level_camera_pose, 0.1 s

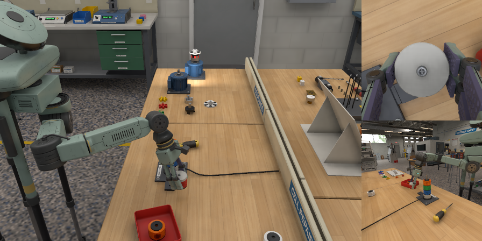R -15 769 916, 32 94 -15, -43 0 -90, 55. Base. Camera 848, -1 49 87, 100 2 0
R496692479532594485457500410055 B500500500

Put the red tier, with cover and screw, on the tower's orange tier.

R495682483531594486460500408049
